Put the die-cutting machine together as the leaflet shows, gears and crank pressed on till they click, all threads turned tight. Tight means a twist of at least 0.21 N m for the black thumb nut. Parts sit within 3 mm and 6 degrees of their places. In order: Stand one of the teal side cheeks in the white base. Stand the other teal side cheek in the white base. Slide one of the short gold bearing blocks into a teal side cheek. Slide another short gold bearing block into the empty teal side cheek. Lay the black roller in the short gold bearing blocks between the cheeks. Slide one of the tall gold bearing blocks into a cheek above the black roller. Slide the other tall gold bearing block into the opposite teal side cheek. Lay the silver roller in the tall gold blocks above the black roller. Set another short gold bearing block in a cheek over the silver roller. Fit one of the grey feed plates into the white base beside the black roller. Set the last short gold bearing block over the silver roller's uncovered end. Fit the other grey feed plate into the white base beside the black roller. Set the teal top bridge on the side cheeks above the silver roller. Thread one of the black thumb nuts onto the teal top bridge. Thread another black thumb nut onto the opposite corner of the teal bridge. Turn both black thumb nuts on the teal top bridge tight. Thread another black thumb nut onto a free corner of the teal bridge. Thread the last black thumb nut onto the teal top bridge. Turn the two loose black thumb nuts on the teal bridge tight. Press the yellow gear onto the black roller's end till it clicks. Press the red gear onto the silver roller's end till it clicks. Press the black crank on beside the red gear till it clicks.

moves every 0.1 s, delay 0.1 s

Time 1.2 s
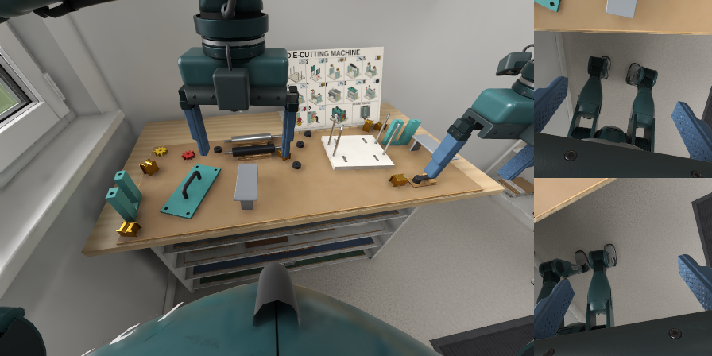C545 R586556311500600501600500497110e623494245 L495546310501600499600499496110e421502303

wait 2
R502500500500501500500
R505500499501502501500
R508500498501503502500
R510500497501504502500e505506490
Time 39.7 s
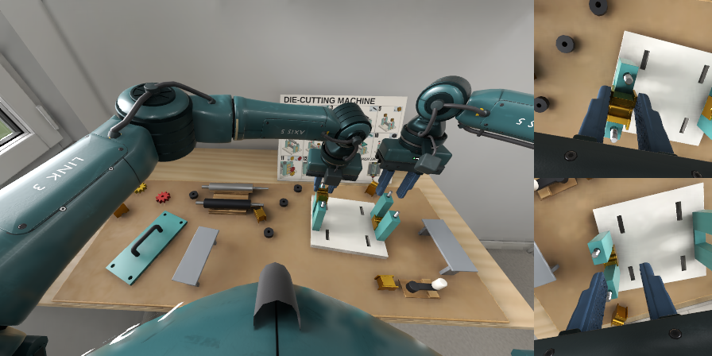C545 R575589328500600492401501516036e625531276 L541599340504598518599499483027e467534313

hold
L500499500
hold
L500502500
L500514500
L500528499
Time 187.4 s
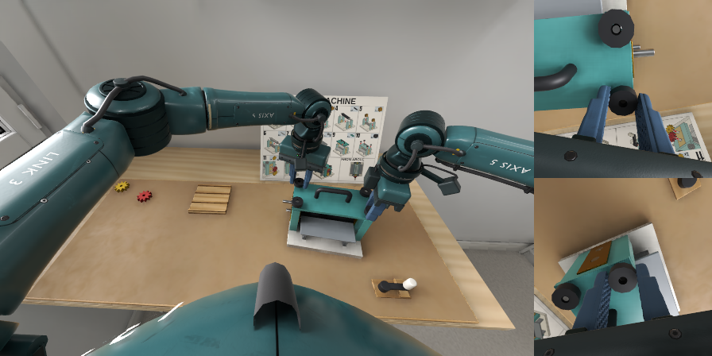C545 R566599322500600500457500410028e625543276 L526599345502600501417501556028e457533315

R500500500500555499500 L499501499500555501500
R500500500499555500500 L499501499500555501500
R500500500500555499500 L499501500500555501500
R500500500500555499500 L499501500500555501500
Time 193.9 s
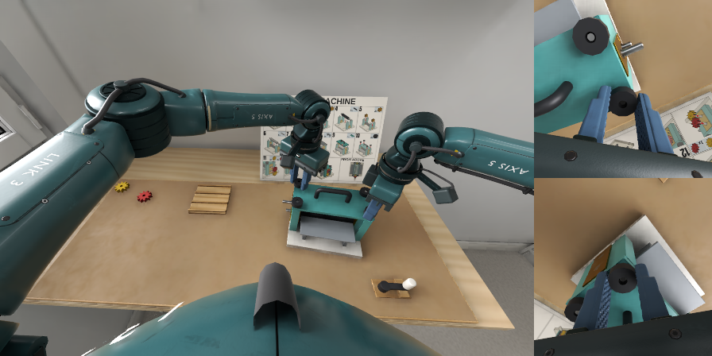C545 R566600323500600500431501428027e625544276 L526599345502600501439501579027e456534315

R500500500499554499500 L499501500500554500500
R500500500500555499500 L500501500500555501500
R500500500500555500500 L500501500500555501500
R500500500500555500500 L500501500500555500500
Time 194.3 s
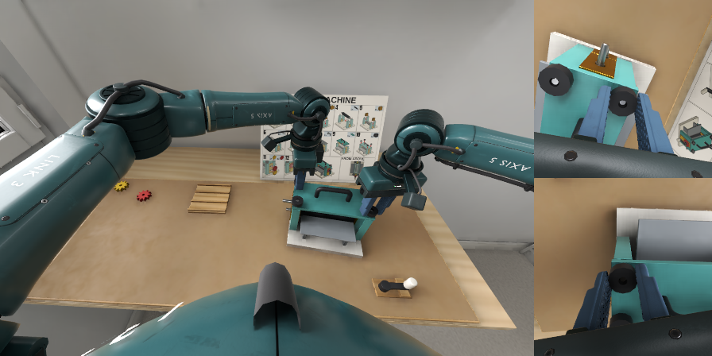C545 R566599322501600500400501502027e625543276 L526598345502600500518500598027e456535315

R500500500500555499500 L500501500499554500500
R500500500500555499500 L500501500499554500500
R500500500500555499500 L500501500500555500500
R500500500500554499500e499499501 L500501500500555500500
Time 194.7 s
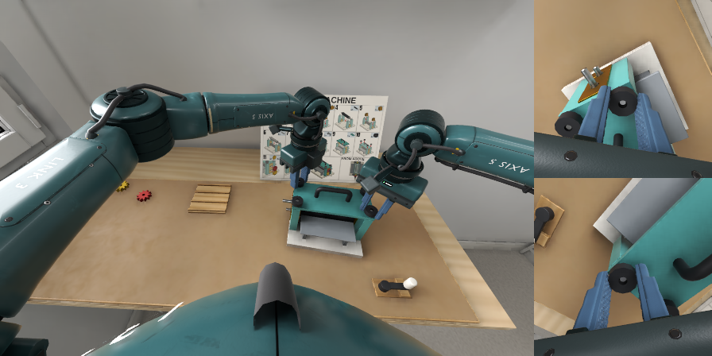C545 R566599323500600500435500576027e625544276 L526599345502600499585499553027e456536315

R500500500499554499500 L500501499500555500500
R500500500499555499500 L500501499500555500500
R500500500499551499500 L500501499500551501500
R500500500499532500500 L500501499499532501500
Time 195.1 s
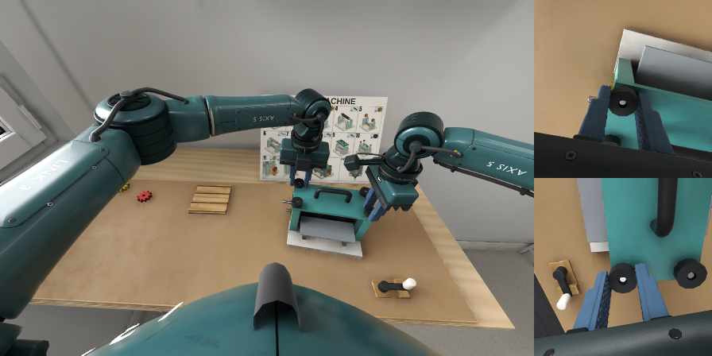C545 R566600322500600500512500599027e625545276 L526599345501600499596498473027e457537315

R500499500499512500500
hold
L499501500500500500500
hold
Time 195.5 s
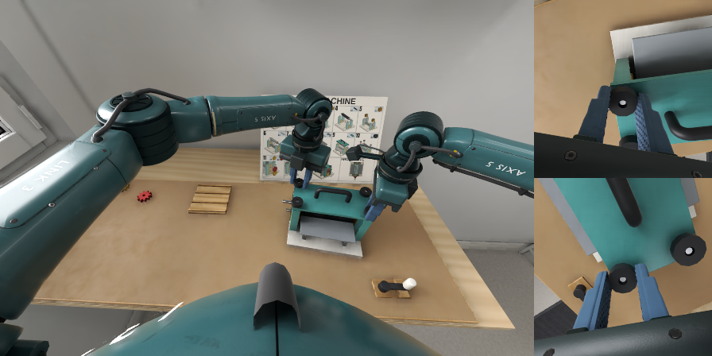C545 R566600322501600500540500592027e625545276 L526599345500600499585499447027e458538315

hold
R500499500500476500510e500495501 L499501500500476500510
R500499500500453500509 L499501500500453500500
R500500500499446500500 L500500500500445500500
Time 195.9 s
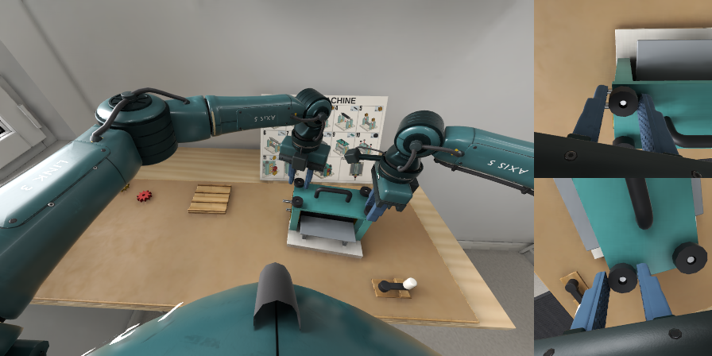C545 R566599323501600500516500599035e625544276 L526599345501600499595499469037e457537315

R500500500499445500500 L500499500500445500500
R500501500500445501500 L499500500500446500500
R500501500500446501500 L499500500500446500500
R500500500500446500500e500496500 L500499500500446500500e499494499
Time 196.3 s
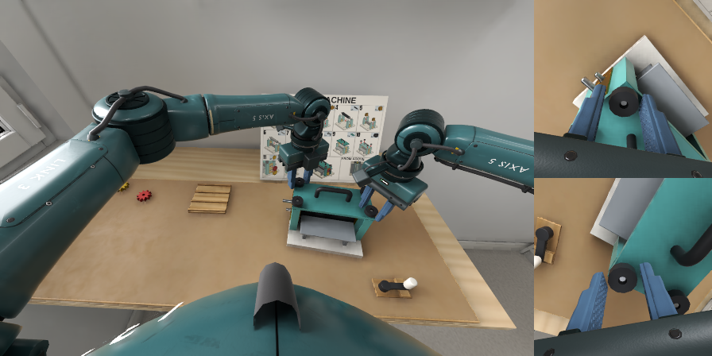C545 R566599323500600499438501578036e625544276 L525599345502600498587499549037e457537315

R500500500500445500500 L500499500501445500500
R500500500500445500500 L500500500501445500500
R500500500500446500500 L500501499500446500500
R500500500500446501500 L500500500500445500500
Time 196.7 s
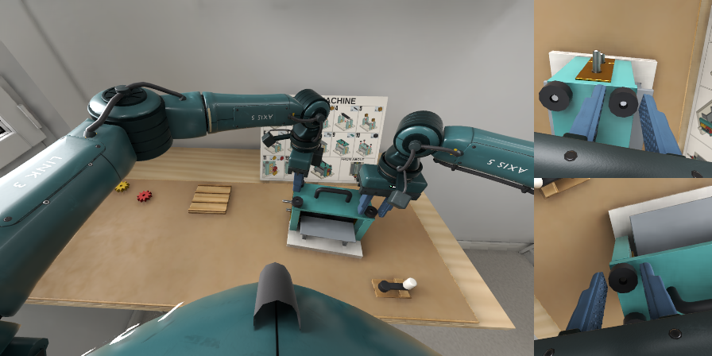C545 R566599323501600500400501506036e625543276 L525599345502600500522500598037e456535315

R500500500500446501500 L500500500500445500500
R500500500500445501500e500497500 L501500499500446500500
R500500500500445500500 L501500499500446500500
R500500500500445500500 L500499500500445500500
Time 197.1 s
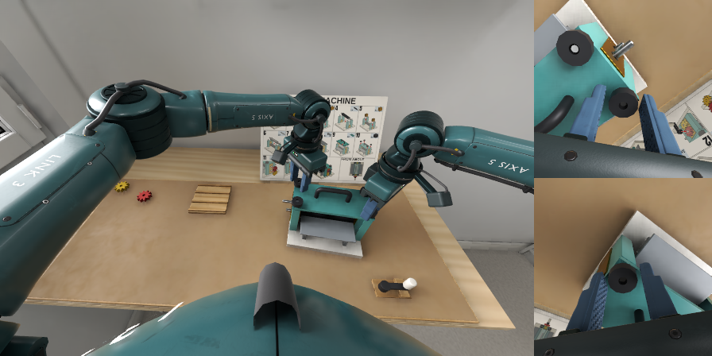C545 R566599323500600500428500430036e625543276 L526599345502600500443501582037e456535315

R500500499500445500500 L500499500500445500500
R500500500500445501500e501497499 L501500500500445500500
R501500500500445501500 L501501500500445500500
R500500500500446500500 L500500500500445500500e502493499
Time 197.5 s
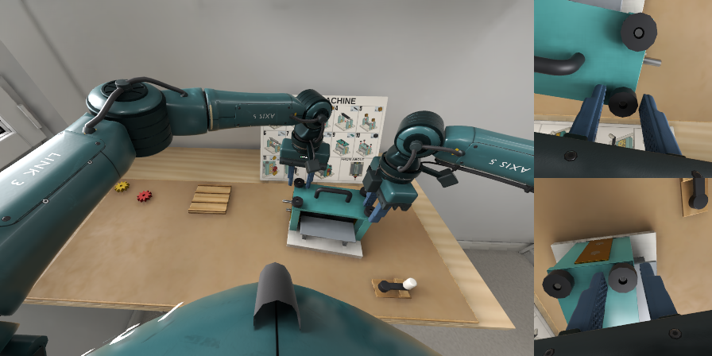C545 R566599323500600500503500400036e625543276 L526599345501600500401501512037e457534315

R500500500500445500500 L500500500500445500500
R500500500500445501500 L500500500500445500500
R500500500500446501500 L500500500500446500500
R500500500500445500500e500495501 L501500500500446501500
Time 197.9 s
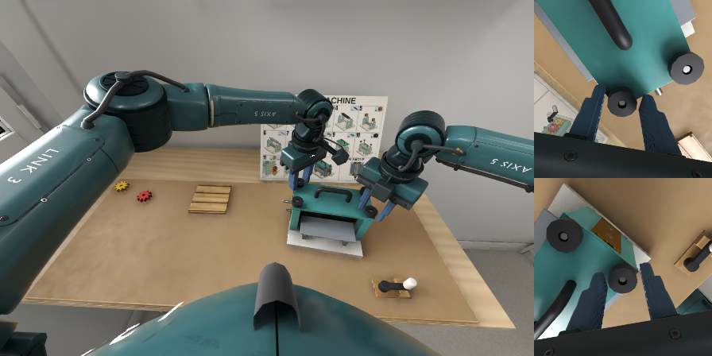C545 R566599322500600500576500435036e625542276 L526599345501600500425501434037e458531315

R500500500500445500500 L501500501500445501500
R500499500500446500500 L500499501500445500500
R500500500500449500500 L499499501500449500500
R500501500500468500500 L499500500500468500500
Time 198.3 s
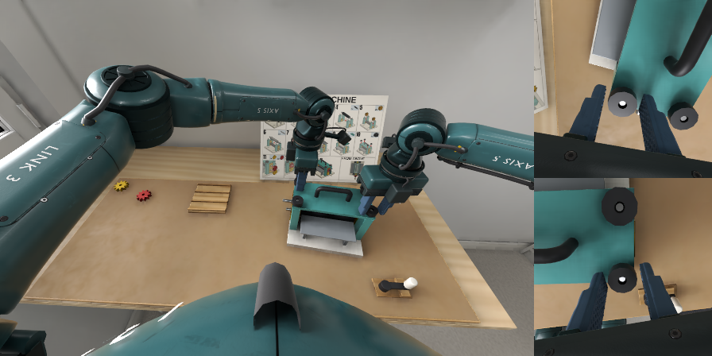C545 R566598322500600500599500512036e625541276 L526598345500600499497499400037e459529314

R500500500500489500500
hold
hold
R500500501500523500464 L500500500500523500463
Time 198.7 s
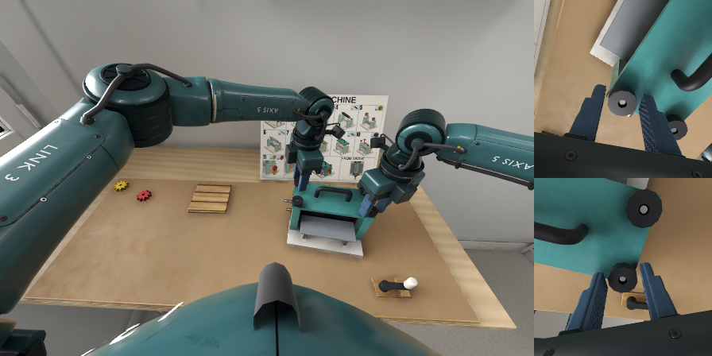C545 R566599322500600500595500531036e625541276 L526598345500600499516499401037e459529314

R500500501500546500500 L500501500500546500500
R500500500500554500500 L500501499500554500500
R500500500500556500500e500497500 L500501499500555500500
R500500500500555499500 L500501499500555500500
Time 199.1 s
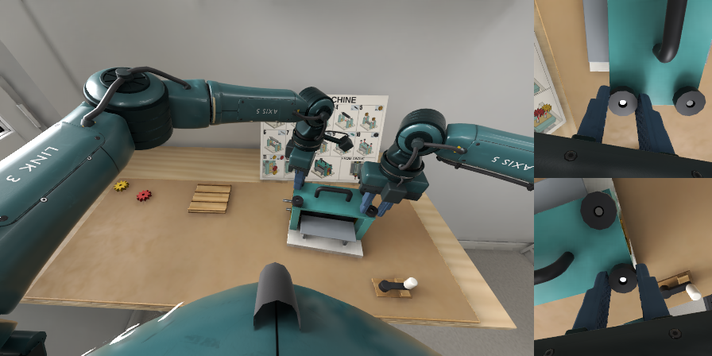C545 R566599323500600500594500466028e625542276 L526598345500600500453500412028e459530314

R500500500500555499500 L500501499500556500500
R500500500500555500500 L500501499500555500500
R500500500499555500500 L500501499500555500500
R500500500499555499500 L500501499500555500500
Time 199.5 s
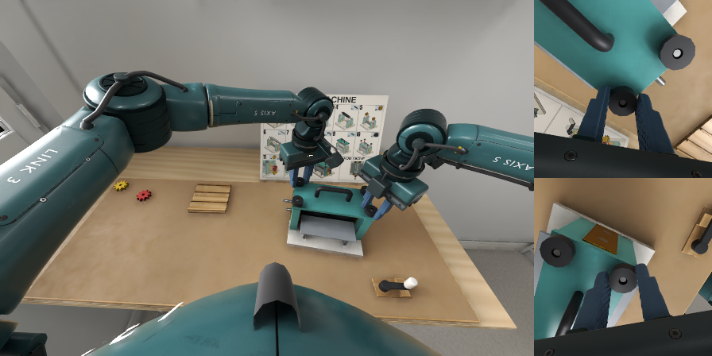C545 R566598323500600500538500407027e625541276 L526598345501600501403501477028e458531315

R500500500499554499500 L500501499500554500500
R500500500499555500500 L500501499500556500500
R500500500500556500500e500497500 L500501499500556500500
R500500500500556500500 L499501499500555500500
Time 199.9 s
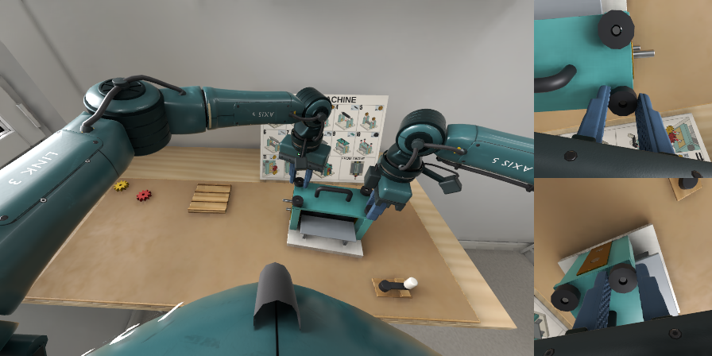C545 R566599322500600500457500409027e625542276 L526598345502600501417501556028e457533315

R500500500500555500500 L499501500500555500500
R500500500500554499500 L499501500500555501500
R500500500500554499500 L499501500500554501500
R500500500500555499500 L499501500500555500500
